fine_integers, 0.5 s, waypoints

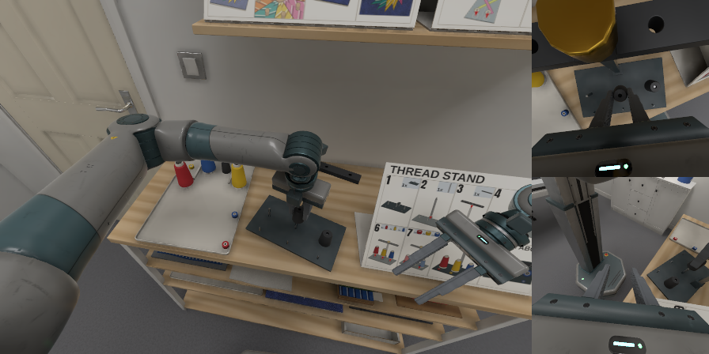R 332 -270 146, -35 69 -64, 89 45 0, 49. L 523 -48 99, 19 -8 -98, -39 -92 0, 32. Base. Head 6 45. Camera 136 6 626, 70 7 -71, 10 -99 0
33172,-26952,14603,-12196,-19858,-5720,4876,52304,-4810,9947,30243,-6222,3142,3204,0,0,0,1043,7857

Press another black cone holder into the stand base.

33168,-26975,14595,-12198,-19857,-5719,4876,52351,-4664,7978,30270,-6218,3246,2219,-12,-2,-1,1038,7850
